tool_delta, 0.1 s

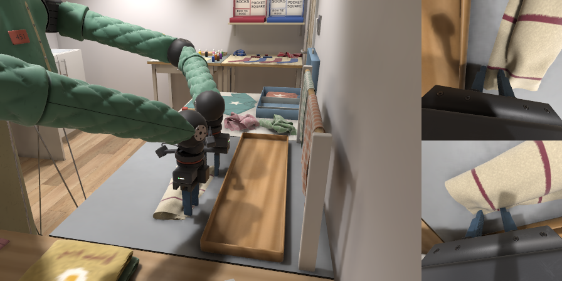R -55 478 735, 0 100 0, 30 1 95, 37. L -6 480 926, 0 100 0, -98 0 22, 26. Base. Camera 494, 0 38 93, 100 1 0

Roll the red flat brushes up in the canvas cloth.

R500501504499499500496 L500501501500500500497 B500500500
